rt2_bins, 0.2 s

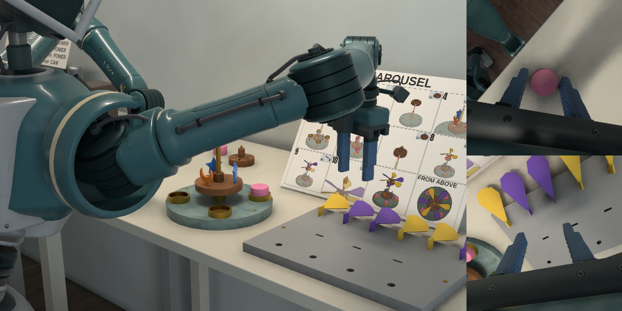R 504 -306 117, 0 0 -100, -18 -98 0, 54. L 291 156 7, -19 28 -94, 83 56 0, 46. Base. Camera -432 -1010 496, 64 71 -29, 74 -67 -1

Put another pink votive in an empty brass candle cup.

0 128 128 128 128 128 128 130 128 128 128 128 128 128 230 128 128 128
